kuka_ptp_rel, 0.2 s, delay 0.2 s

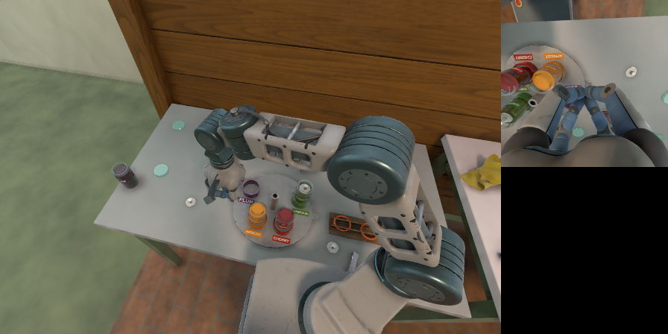R joints 44 -117 35 79 0 66 30, 314 321 154, 0 -1 -100, 73 68 0, 1, tips 0 -9 159, 12 0 159, 0 11 158, -12 0 159. Torso joints 596. Base. Camera 10 180 757, 56 13 -82, 23 -97 0

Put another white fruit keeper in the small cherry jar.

PTP_REL {A1 -6.33, A2 4.49, A3 5.05, A4 -4.93, A5 -0.06, A6 -0.18, A7 1.42}
GRIP(30.8)
SET_thumb({thumb_x 0.0, thumb_y -1.7, thumb_z -1.0})
SET_index({index_x 2.2, index_y 0.0, index_z 0.5})
SET_middle({middle_x 0.0, middle_y 2.3, middle_z 0.4})
SET_ring({ring_x -2.7, ring_y 0.0, ring_z 0.3})
